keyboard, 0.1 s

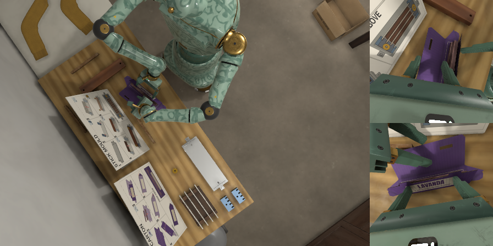R -202 1480 262, -37 81 -44, -77 -1 64, 104. L -257 1471 192, -48 78 40, 62 -1 78, 53. Base. Camera 1528, 1 100 5, 100 -1 0

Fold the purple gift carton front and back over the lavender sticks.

L> x1
